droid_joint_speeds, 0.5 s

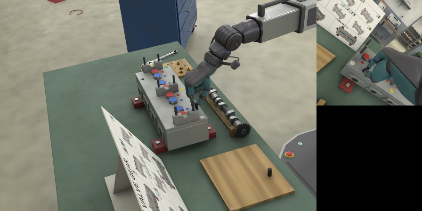R joints -11 91 140 -8 -51 15, 781 142 118, 7 2 -100, 100 0 7, 0, tips 16 42 122, 15 64 122, 7 33 74, -8 30 69, -17 31 61. Torso joints 626. Base. Camera 1156 1193 850, -19 -82 -55, -95 29 -12

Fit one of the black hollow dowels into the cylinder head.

[0.00, -0.04, 0.001, -0.01, 0.04, 0.01, 1.00, 0.000, 0.000, 0.000, 0.000, 0.000, 0.000, 0.000, 0.000, 0.000, 0.000, 0.000, 0.000, 0.000, 0.000, 0.000, 0.000, 0.000, 0.000, 0.000]
